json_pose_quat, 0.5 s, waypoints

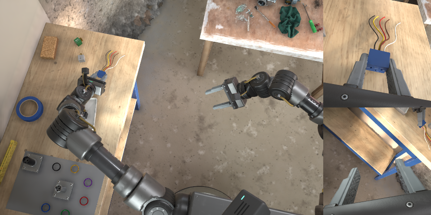R 518 146 187, -20 75 -63, 58 61 54, 60. L 582 644 43, 78 -11 -62, -13 -99 0, 31. Camera 34 254 1423, 31 6 -95, 21 -98 0
{"right": {"position": [0.518, 0.146, 0.187], "rotation": [0.217, -0.240, -0.870, -0.372], "gripper": 0.060}, "left": {"position": [0.582, 0.644, 0.043], "rotation": [0.030, 0.897, -0.060, 0.436], "gripper": 0.031}}

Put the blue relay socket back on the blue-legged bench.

{"right": {"rotation": [0.217, -0.239, -0.870, -0.372]}, "left": {"position": [0.572, 0.644, 0.019], "rotation": [0.031, 0.897, -0.060, 0.436], "gripper": 0.000}}
